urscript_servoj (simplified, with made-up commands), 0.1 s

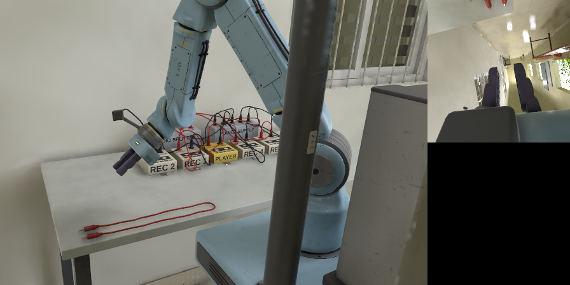R joints -37 31 -13 133 87 59 9, 391 314 163, 1 77 -64, -100 2 1, 20. Torso joints 521. Base. Camera -409 529 519, 81 -48 -33, -50 -87 5
servoj([-0.6525, 0.5333, -0.2251, 2.3176, 1.5139, 1.0236, 0.1569])
rq_move(183)
set_torso([0.521])
set_base([0.000, 0.000, 0.0000])

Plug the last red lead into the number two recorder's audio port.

servoj([-0.6588, 0.5541, -0.2198, 2.3138, 1.5382, 1.0251, 0.1364])
